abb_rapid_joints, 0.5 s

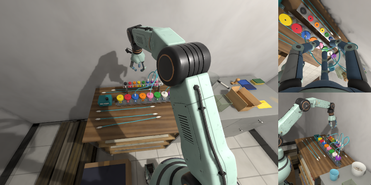R joints -16 37 60 -10 68 92, 639 141 1122, 20 -8 -98, 26 -96 13, 32, tips 0 -24 147, 21 12 147, -21 12 146. Torso joints 304. Base. Head -6 50. Camera 46 201 1552, 64 -7 -77, -10 -99 0
MoveAbsJ [-15.6,36.8,59.8,-9.7,68.3,92.1], vmax, fine, tool0;
g_MoveTo 32.1;
Set_thumb [0.0,-24.0,146.7];
Set_index [20.7,11.8,146.6];
Set_middle [-21.1,12.1,146.4];
Set_torso [303.6];
Set_base [0.0,0.0,0.0];
Set_head [-6.0,50.0];

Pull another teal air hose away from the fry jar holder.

MoveAbsJ [-18.2,42.4,57.4,2.9,59.4,109.1], vmax, fine, tool0;
Set_thumb [0.0,-23.9,146.7];
Set_index [21.3,12.4,146.7];
Set_middle [-21.2,12.7,146.6];
Set_base [-0.1,0.0,0.0];
